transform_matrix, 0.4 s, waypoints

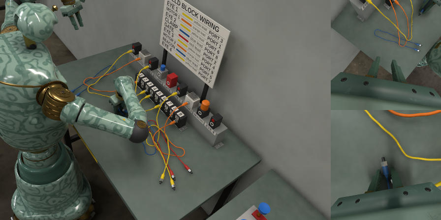R 400 -123 864, -3 24 -97, 100 10 0, 26. L 411 311 1115, 16 -30 -94, -89 -45 -1, 32. Base. Camera -125 -1019 1937, 49 51 -71, 79 -60 12
right matrix: -0.094 0.995 -0.025 0.400 0.967 0.097 0.235 -0.123 0.236 -0.003 -0.972 0.864; gripper: 0.026
left matrix: 0.424 -0.891 0.162 0.411 -0.838 -0.453 -0.303 0.311 0.343 -0.007 -0.939 1.115; gripper: 0.032
base: 0.000 0.000 0.000

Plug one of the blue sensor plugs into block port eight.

right matrix: -0.086 0.996 -0.035 0.400 0.968 0.092 0.232 -0.123 0.234 -0.014 -0.972 0.860; gripper: 0.000
left matrix: 0.425 -0.891 0.161 0.412 -0.837 -0.455 -0.305 0.311 0.345 -0.005 -0.939 1.115
